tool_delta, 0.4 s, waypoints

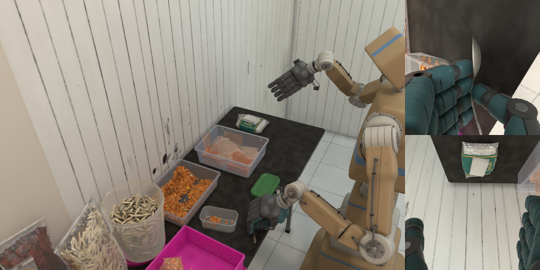R 375 965 1779, -65 64 40, -52 0 -85, 156, tips 0 -96 181, 43 93 184, 14 93 184, -14 93 184, -43 93 184. L 149 1238 1066, -56 82 14, 79 58 -19, 0, tips 0 11 178, 43 -10 183, 14 -10 183, -14 -10 183, -43 -10 183. Camera 2031, -4 58 81, 100 6 0

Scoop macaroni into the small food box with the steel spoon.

R500500500 L499502502500500500500t500480490i500508496m500510496r500510496l500509496
